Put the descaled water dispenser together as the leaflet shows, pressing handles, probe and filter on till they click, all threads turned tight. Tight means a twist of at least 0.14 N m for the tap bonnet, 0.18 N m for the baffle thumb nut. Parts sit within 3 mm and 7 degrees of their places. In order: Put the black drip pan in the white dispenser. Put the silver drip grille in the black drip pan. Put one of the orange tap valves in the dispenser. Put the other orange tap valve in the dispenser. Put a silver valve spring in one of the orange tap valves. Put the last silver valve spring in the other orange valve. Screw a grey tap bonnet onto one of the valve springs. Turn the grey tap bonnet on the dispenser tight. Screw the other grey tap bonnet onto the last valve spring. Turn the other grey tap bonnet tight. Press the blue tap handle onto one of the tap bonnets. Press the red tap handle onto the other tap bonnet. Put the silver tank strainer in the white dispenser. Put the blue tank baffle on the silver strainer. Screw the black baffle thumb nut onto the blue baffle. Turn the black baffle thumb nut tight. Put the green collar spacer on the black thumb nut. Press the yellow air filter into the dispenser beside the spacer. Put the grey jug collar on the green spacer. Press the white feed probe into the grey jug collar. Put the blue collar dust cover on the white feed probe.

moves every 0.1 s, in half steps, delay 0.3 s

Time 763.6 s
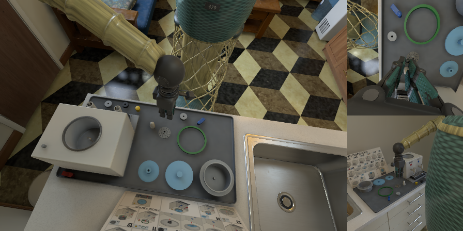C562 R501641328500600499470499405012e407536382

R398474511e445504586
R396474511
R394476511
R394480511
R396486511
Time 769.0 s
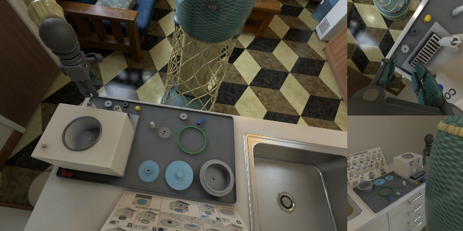C562 R427639351499600499535499407045e371548453

R518562501500412500500
R516558502500422500500
R512548500500438500500
R508530498500460500500
R504512498500482500500
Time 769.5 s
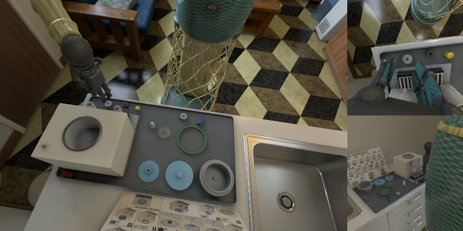C562 R432655353499600500593500463045e372551446

hold
hold
R502512502
R502524502
R500530500e500514492
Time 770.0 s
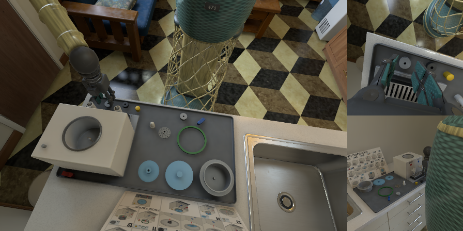C562 R433661353499600500599501487045e372551444

R500526500
R502524500
R502518500
R502510500
hold
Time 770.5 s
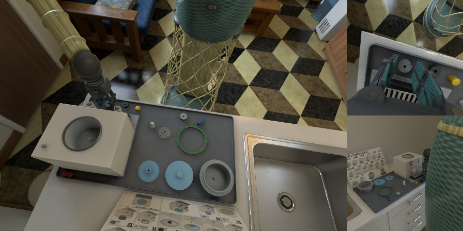C562 R433667353500600500599500487045e372554442

hold
R500498502498500500460
R500498500500500500460
R502500500500500500460
hold
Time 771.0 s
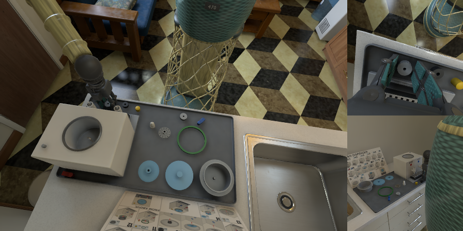C562 R433669353499600499599500487045e373554441

hold
hold
hold
R500478500
R498454500
R494428498500496500500
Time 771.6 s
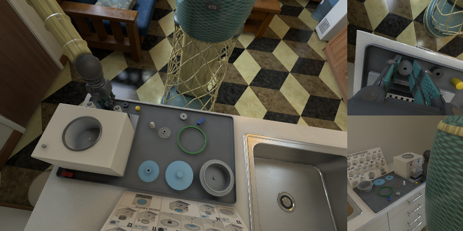C562 R433669353499600499599500487031e373554441

R490408494500492500500
R486398490502490500500e495480536
R484398484502490500500
R483408472502488500500
R485420460500488500500
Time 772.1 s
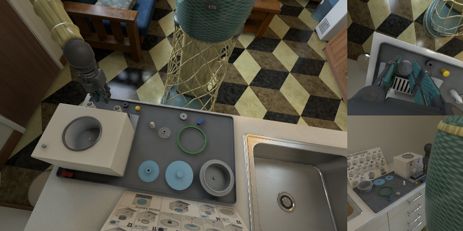C562 R431649352500600499600500492031e371549449

R488444446500490500500
R492470438500490500500
R496494444500492502500
R497506458500494502500
R499506480
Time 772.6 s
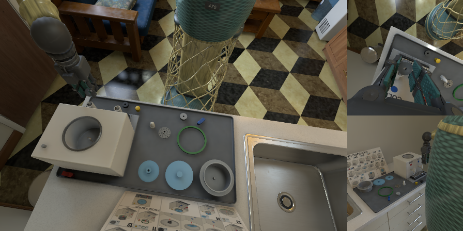C562 R427631342500600499600500501031e372544448

hold
hold
R502498500
hold
hold
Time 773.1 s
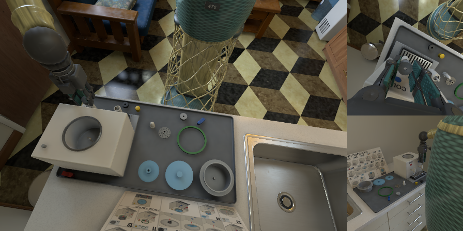C562 R426632335500600499600500505031e375541439

hold
R500498500
hold
hold
hold
